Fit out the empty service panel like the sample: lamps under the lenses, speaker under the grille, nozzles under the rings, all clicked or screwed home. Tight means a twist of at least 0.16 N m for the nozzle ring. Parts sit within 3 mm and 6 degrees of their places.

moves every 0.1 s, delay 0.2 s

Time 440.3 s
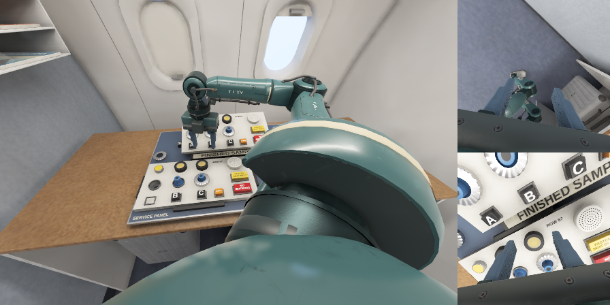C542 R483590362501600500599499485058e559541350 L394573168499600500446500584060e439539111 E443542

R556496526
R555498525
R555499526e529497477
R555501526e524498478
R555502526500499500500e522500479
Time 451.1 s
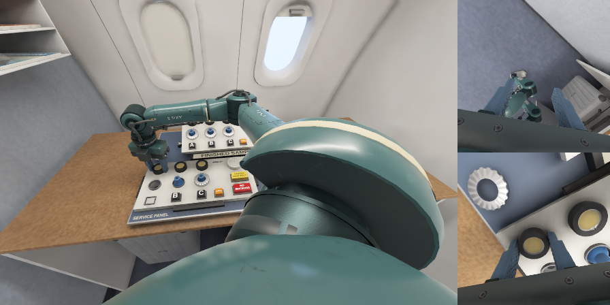C542 R435609347501600500599499486044e509551355 L394573168499600500446500584060e439539111 E443542

hold
hold
R499499501500501500510
hold
R500499500
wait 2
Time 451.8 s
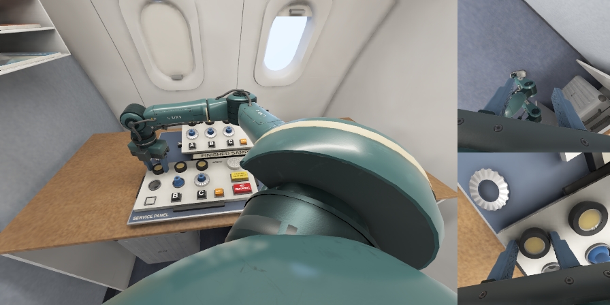C542 R435609347501600500599499485054e509551355 L394573168499600500446500584060e439539111 E443542

hold
R500493500
R502485501
R512479505500498500500
R525477511500497500500
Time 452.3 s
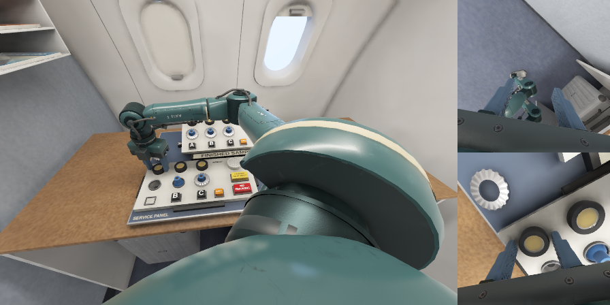C542 R435606347501600500599499485054e509550355 L394573168499600500446500584060e439539111 E443542

R538476519500494500500
R548478523500491500500
R554480525500489500500
R556482525500487500500
R557485526500486499500
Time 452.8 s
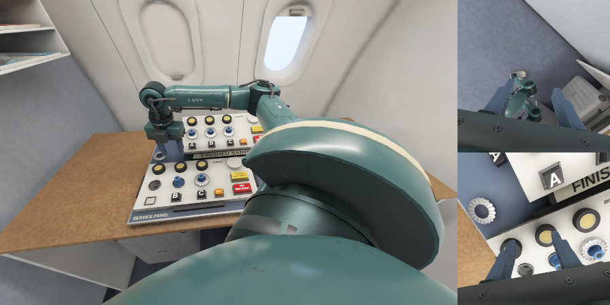C542 R455594356500600500600500498054e530545357 L394573168499600500446500584060e439539111 E443542

R556487526500485499500
R557488527500484499500
R557489526500483500500
R557491526500483499500
R557493526500482499500
